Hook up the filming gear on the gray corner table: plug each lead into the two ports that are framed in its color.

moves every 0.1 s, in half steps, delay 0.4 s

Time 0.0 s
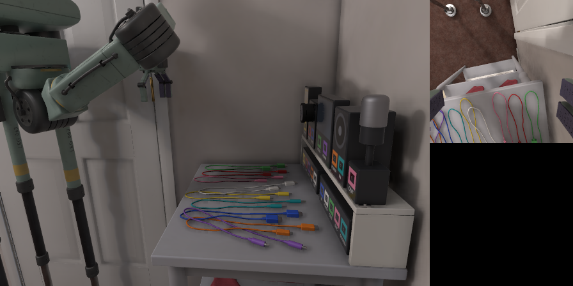C514 R451516480500600500535500594120e467478394

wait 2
R496500500500500502500
R490502498502498506500e498502494
R484502498504498508500e494498490
R478502498504498512500e492496486
R470502498504496516500e492498484
R466502498506496518500e490498480
R458500498508496522500e486496476
R452496498510496526500e484498472
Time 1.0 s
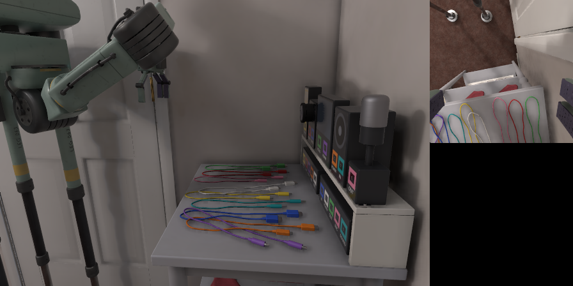C514 R449516480496600501535500594120e467478393

R448492498512496530500e482500470
R442488500514498532500e480500466
R438482504516500534500e478498464
R436474508520504536500e474498462
R438466512522506540500e470498458
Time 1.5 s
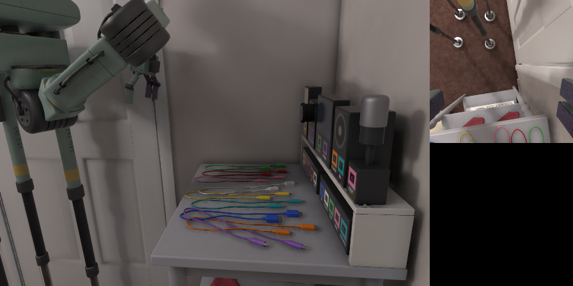C514 R437516479476597508531500595120e464477388

R440460514524508542500e466498458
R444450520526514544500e462498456
R452440526528518544500e460498456
R464432532530524544500e458498456
R478428534530528544500e454498456
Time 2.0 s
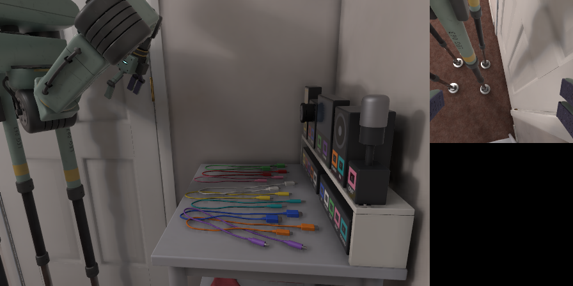C514 R420510481447581525534493594120e457476378

R496424538530534544500e450498456
R516422540530542542500e446500458
R536424538528548540500e442498458
R554432532526550540500e440498462
R566444526520552540500e440498466
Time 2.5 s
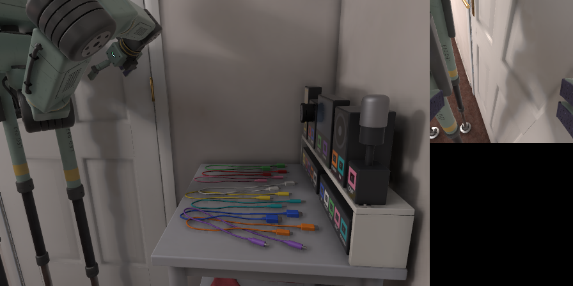C514 R410492489430545556557487581120e445474367

R570456520514550546500e446496472
R566468516504544558500e460496482
R560476516494534576500e480498492
R558482520489526600500e500500500
R558492524487520620500e516500506
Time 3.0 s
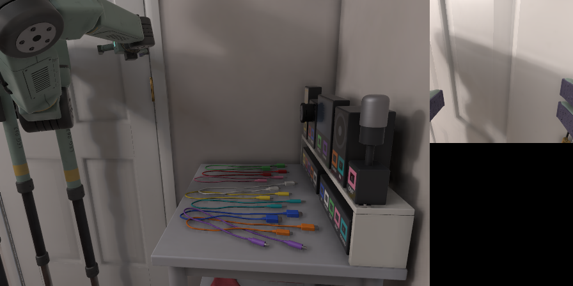C514 R421476498451510586587497550120e430472357

R562506526483518634500
R566520524481516638500
R568534522481518638500
R576550514479524636500
R584560500477532622500
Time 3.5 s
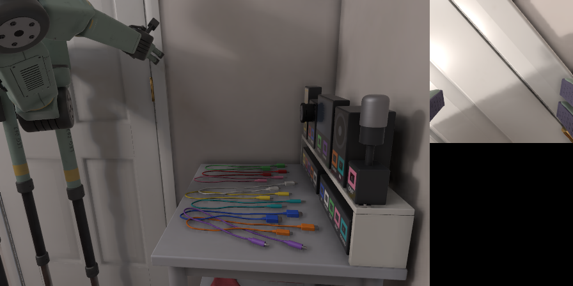C514 R439470503484489598562576518120e426471356

R594564479473542608500
R594562461471548594500e488500494
R588556444472552584500e482494494
R580554432476556580500e480492494
R564550426478558574500e480490496
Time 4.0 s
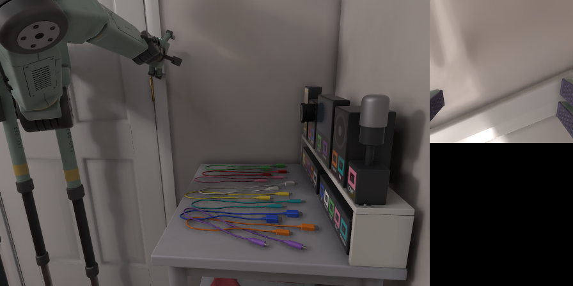C514 R460483507513508599449586500120e431471358

R552548418480562574500e482492496
R537544412484562570500e482492496
R525538410484562564500e484492496
R513532410484562560500e488492498
R503526412486560554500e490496498
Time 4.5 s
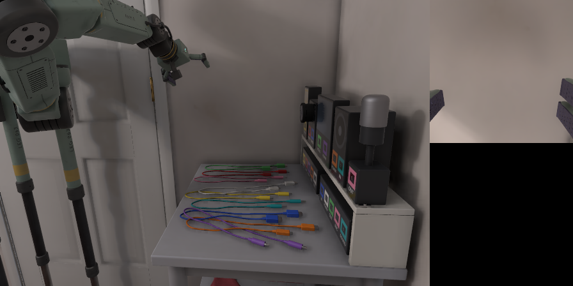C514 R481498490536548580407528525120e428472356

R493522410486560552500e490498496
R486516414486558548500e490496498
R482510420486556542500e492494500
R476504424484554538500e492494500
R474500426484550534500e494496500
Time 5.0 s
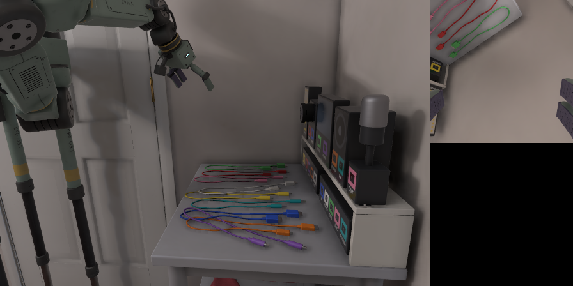C514 R485506468537576553429487569120e424472355

R472498432484546530500e494496500
R472494438486542528500e494496500
R472494444486538524500e494496500
R474492450486534520500e496496500
R476490456486530518500e496496500
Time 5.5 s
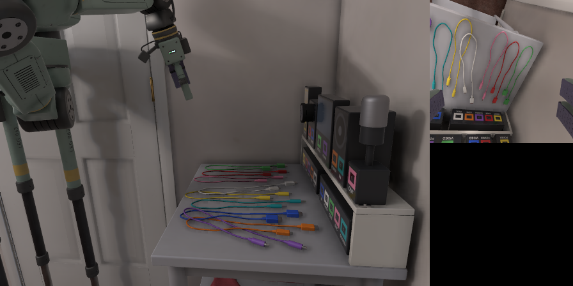C514 R478509445522595524484479597120e422472353

R478490460488526514500e496498500
R480490466490522512500e496498500
R484492474492518510500e498496502
R486492480492514508500e500498502
R490494486494510506500e502498502
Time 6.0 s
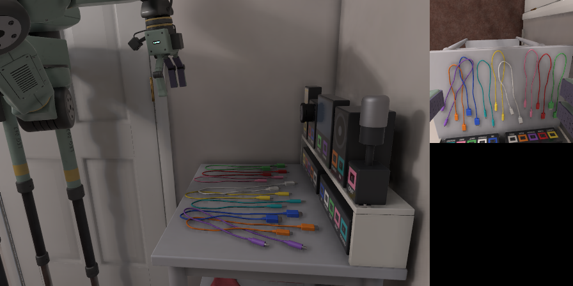C514 R470506431507599508520491597120e420472353

R494496490496506504500e500498500
R498500494498504502500e500498500
hold
hold
hold
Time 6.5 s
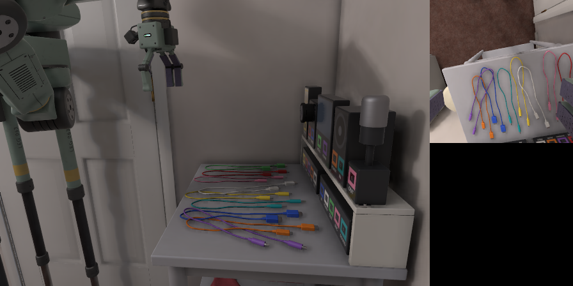C514 R466504425500600501534499594120e419472353

B503498505
B513493518
B526486535
R504502498 B537481550
B541479556
B537480551
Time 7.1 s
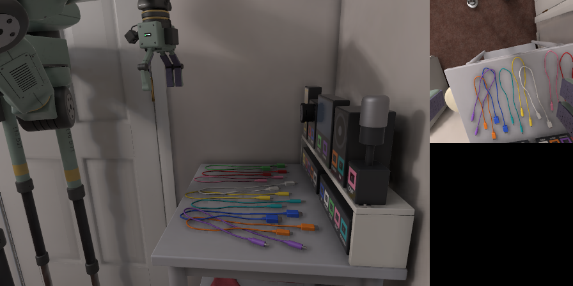C514 R467504425500600500534500594120e420471352

B529484540
B516491523
hold
hold
hold
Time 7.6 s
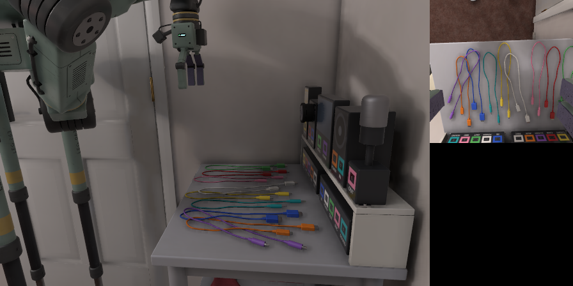C514 R484505433500600500517500599120e449471353

hold
hold
hold
R520520494500500500460
R544542488500500500460
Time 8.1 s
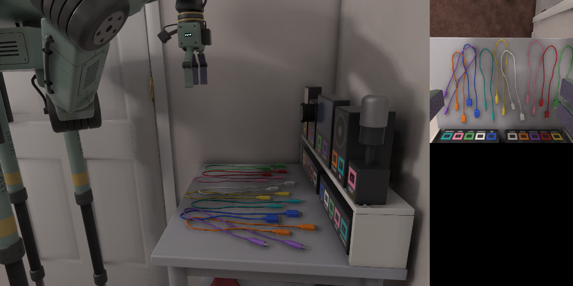C514 R486504434500600500515500599120e455471354

R568564482500498498460
R580576476500498496460
R586586474500498496460e524548494
R588584476500498496460e524546496
R590586475500498496460e526546500
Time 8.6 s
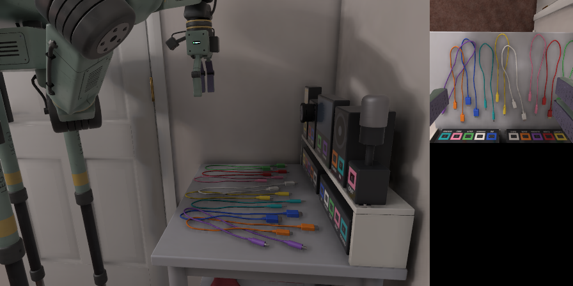C514 R491509433500600500515500599113e457474354

R590588473498496496460e528550502
R590588473498496494465e526548504
R588586474e526548506
R588584474500498496500e528548510
R586582476500498496500e528544514
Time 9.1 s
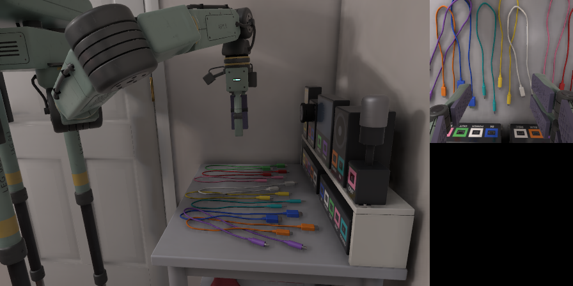C514 R514531426501600500513500599069e464487352

R570568482e524536514
R552550486500500496500e516526510
R526524492
hold
R502498500
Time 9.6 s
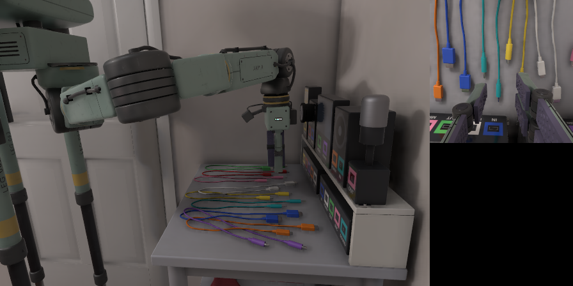C514 R539556419503600500510500599034e472500355

hold
hold
hold
R502536500500500500486
R504572498
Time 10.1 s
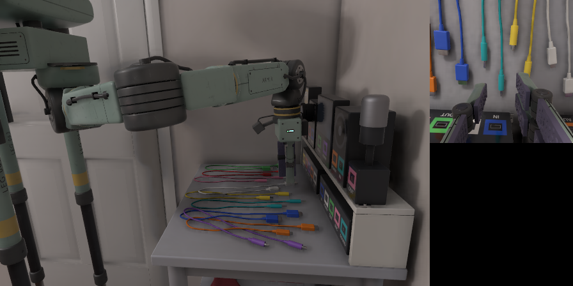C514 R544561418505600500510500599034e474503357

R504580500500500500500
R502564500e504526502
R498538500
R498520500
hold
hold
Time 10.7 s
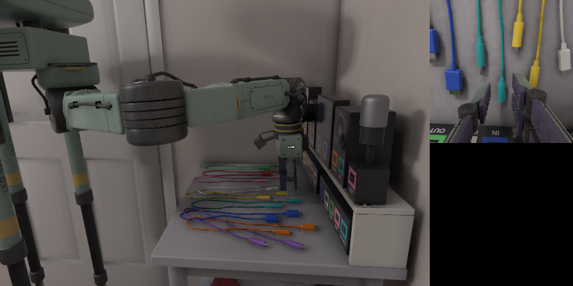C514 R545572417505600500510500599021e475510356

R500504500498500500480
hold
hold
hold
hold
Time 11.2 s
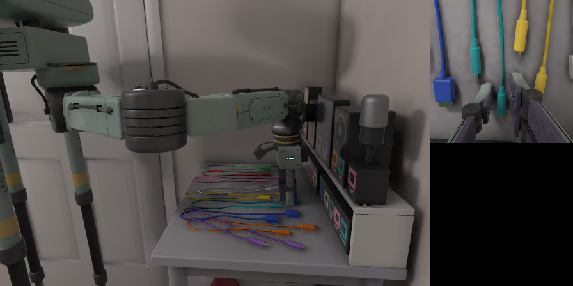C514 R544578417505600500510500599020e475512356

hold
hold
hold
hold
hold
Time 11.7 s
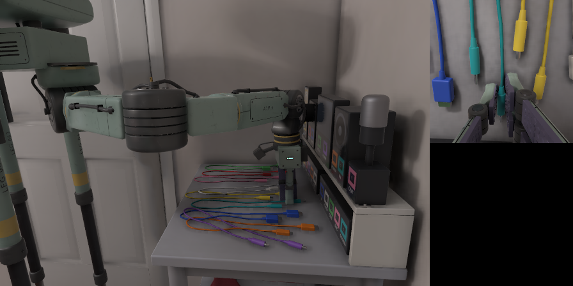C514 R544578418505600499510500599009e475512357

R500478494
R498450486
R494432462500502498500
R492432432e458466466
R489452410500502498500e446476458
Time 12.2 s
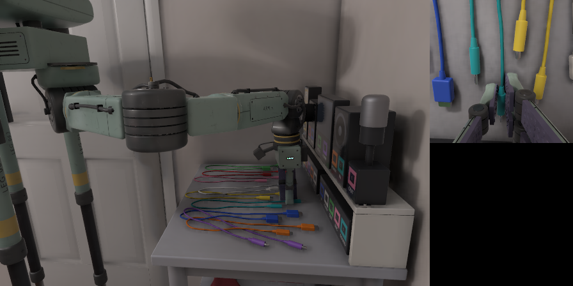C514 R544577417505600499510501599009e475512357

R487474396500502496500e436484454
R485488392500502496500
R487496390500502496500
R497512394e448510470
R507530404498502498500
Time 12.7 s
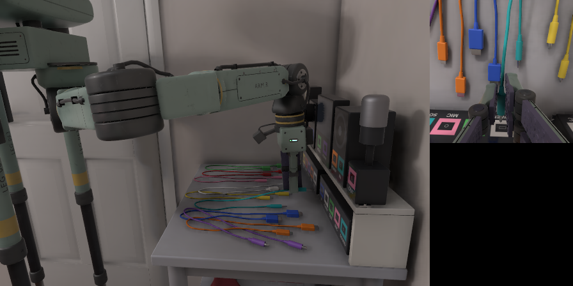C514 R543563404507600499511500599009e467505350

R516538436
R520536470
R516524492
hold
hold
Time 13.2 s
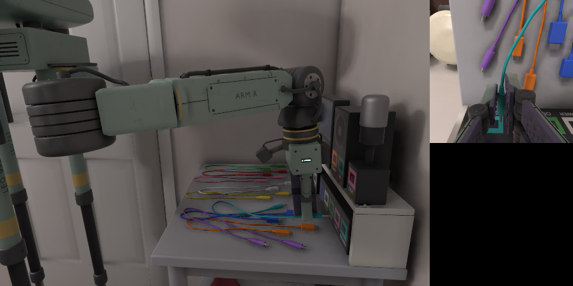C514 R541566374510599499513500599009e452507341

hold
hold
R502500500
R506498500
R508498498502500498500
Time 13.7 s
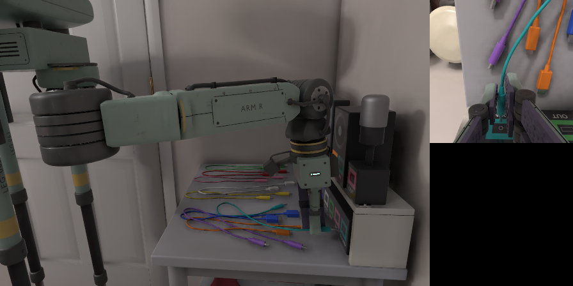C514 R544570372511599498513500599009e453510341

R510500498
R510500498500500500500
R510500500
R510500500498500498500
R510500498498500494500
R512496498500500492500
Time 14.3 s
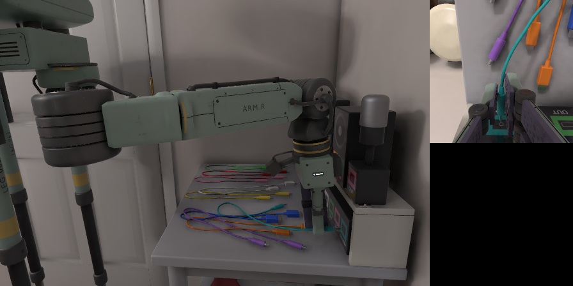C514 R546569371511599499513499599009e454510341

R512496498500500492500
R512494498500500492500
R512494498498500492500
R514494498498500492500
R516494496498500492500e500494500
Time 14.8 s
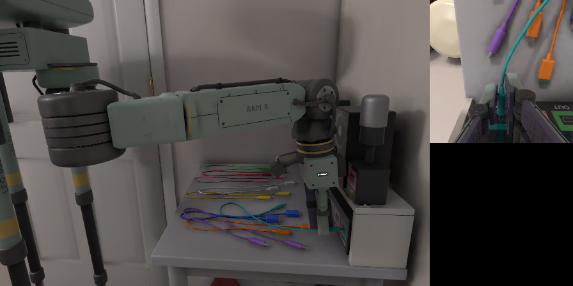C514 R548570371513599498513500599009e455511342

R518494496500500492500e500494500
R518494496
R522494496
R502502500500500500500
hold
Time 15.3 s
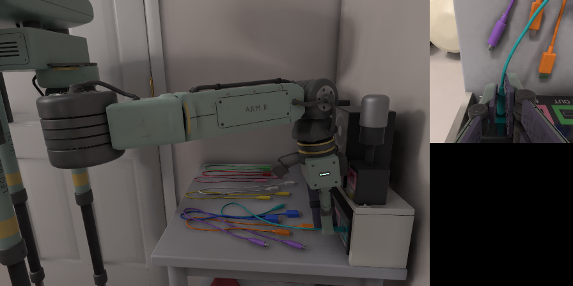C514 R550569371517599498513500599009e455511342

hold
hold
R502502500
hold
R502502500500500500518
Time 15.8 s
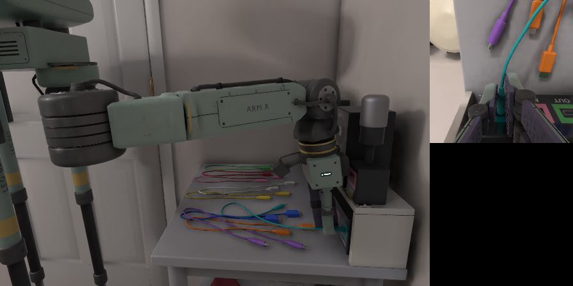C514 R550569371516599498513500599009e455511342

hold
hold
hold
hold
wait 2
R486480502
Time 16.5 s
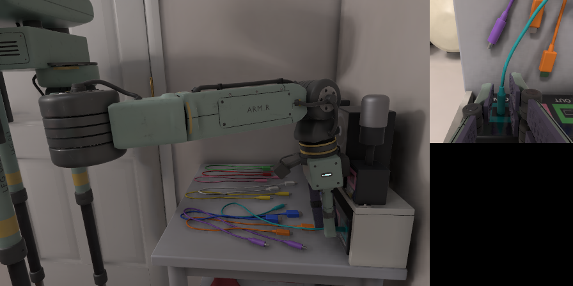C514 R550570371516599498513500599022e455511342

R468456506
R448446526500502502500e472468488
R436454556500504506500e478468492
R453476592502506508500e510472508
R481498620502508510500
R499510614502506510500
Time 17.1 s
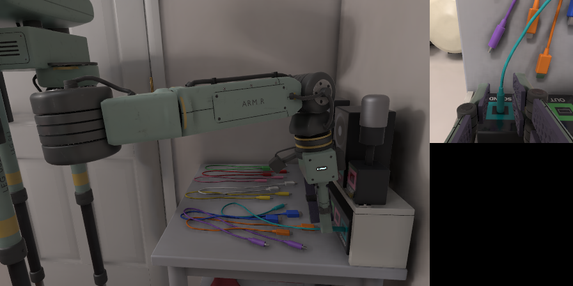C514 R547565371516599498513500599027e452509341

R503510592502504506500
R502504550
R500502522
hold
hold
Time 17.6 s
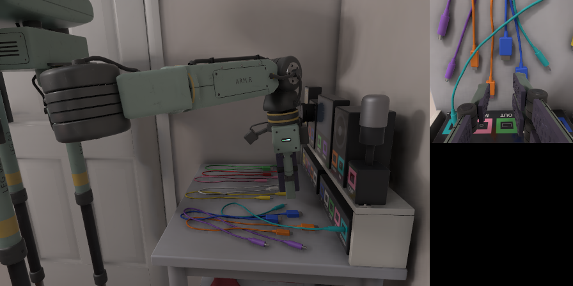C514 R538560396510599498518500598027e458504344

R512534494500492508500e514510508
R524568492502484514500e530528518
R520578494502484512500e524536514
R508564496500490506500
R502538498
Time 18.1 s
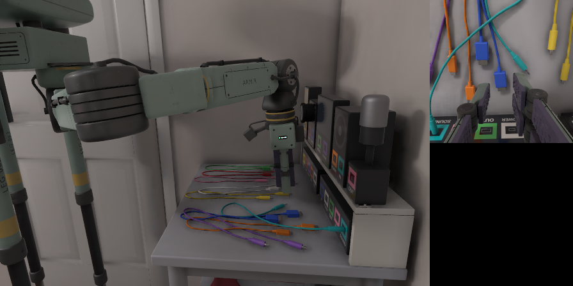C514 R538561402509600499519500598027e462504346

R498518500
R486508500
R474502502500500498500
R480500502500500492500
R492500500500500486500
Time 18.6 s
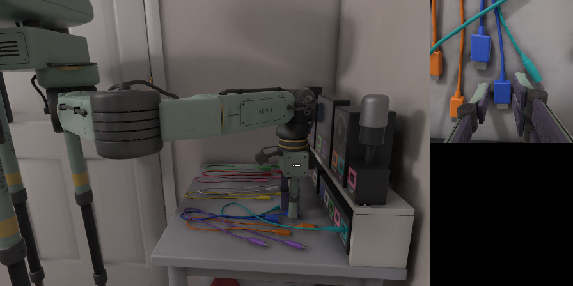C514 R542577401501600500509500600027e467512349

hold
hold
R500502500498500500500
hold
hold
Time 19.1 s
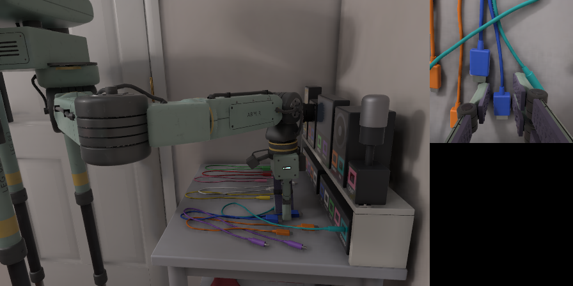C514 R538577401507600500509500600027e462512346

R500502500500500500473
hold
hold
hold
hold
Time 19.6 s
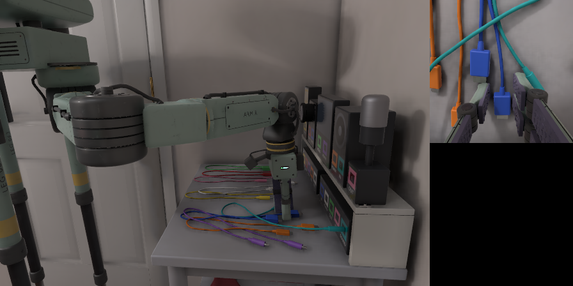C514 R538577401508600499509500600027e462512346

hold
hold
hold
hold
hold
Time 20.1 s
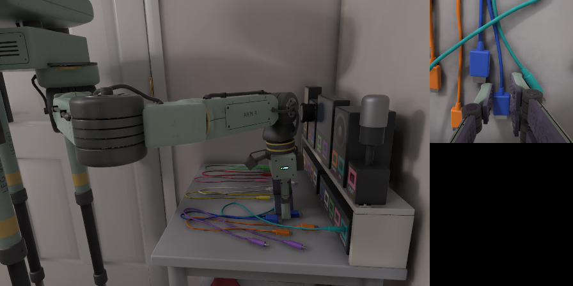C514 R538577401508600499509500600019e462512346

R500476502
R504450506e504466504
R512428524500502498500
R522426542500506496500
R540462560500508494500
R552508562500506494500
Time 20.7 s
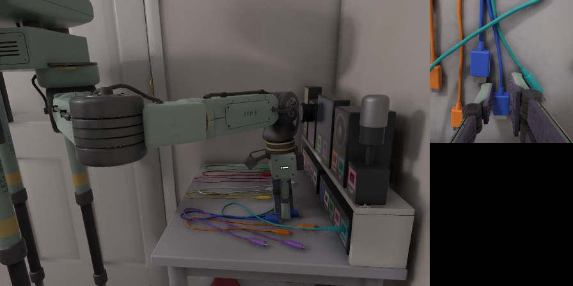C514 R538576401508600499509500600019e462512346

R548534542500504496500e546514538
R534536516e524514520
R516522502e508510506
R504508500500500498500
R500502500
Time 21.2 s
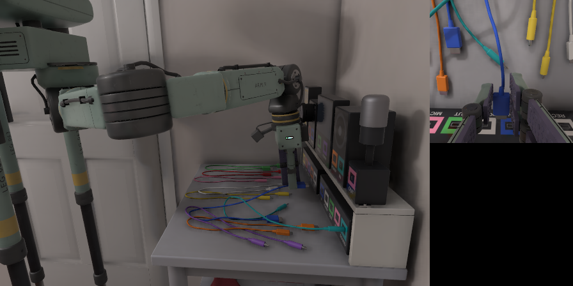C514 R546564413512599498513500599019e471506353

hold
hold
R504500500
R510500500
R512502500500500498500
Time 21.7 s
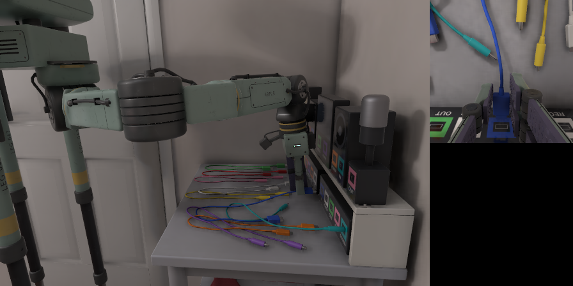C514 R550569415513599498514500599019e475508356

R512502498
R510500498
R510500498
R510500500
R510498498500500498500
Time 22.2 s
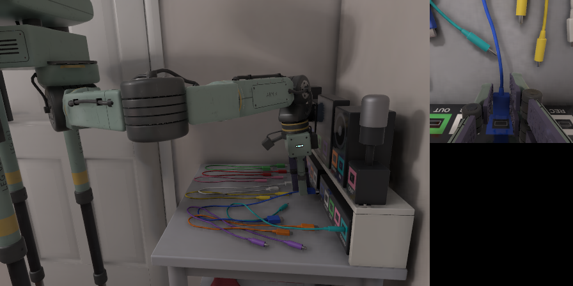C514 R552570415514599498514500599019e475508357

R510498498498500496500
R512496498498500494500
R516494498498500492500
R518494498500500490500
R522492496
